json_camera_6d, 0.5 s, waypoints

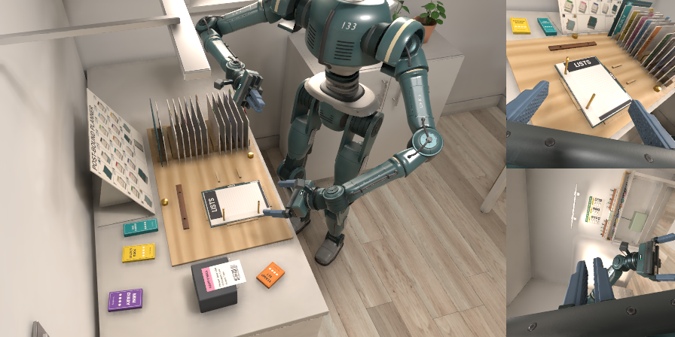R 18 -185 1308, 37 64 -67, -39 77 51, 10. L 68 93 1374, -80 3 60, 41 -70 59, 110. Base. Camera 1199, 2 -70 -72
{"right": {"position": [0.018, -0.185, 1.308], "rotation": [-0.841, -0.076, -0.535, -0.393, 0.766, 0.509], "gripper": 0.010}, "left": {"position": [0.068, 0.093, 1.374], "rotation": [-0.434, -0.715, -0.548, 0.410, -0.698, 0.586], "gripper": 0.110}, "base": [0.000, 0.000, 0.000]}

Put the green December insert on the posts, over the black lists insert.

{"right": {"position": [-0.031, -0.258, 1.483], "rotation": [-0.419, -0.147, -0.896, -0.793, 0.541, 0.282], "gripper": 0.010}, "left": {"position": [0.068, 0.093, 1.374], "rotation": [-0.434, -0.715, -0.548, 0.410, -0.698, 0.587], "gripper": 0.110}, "base": [0.000, 0.000, 0.000]}
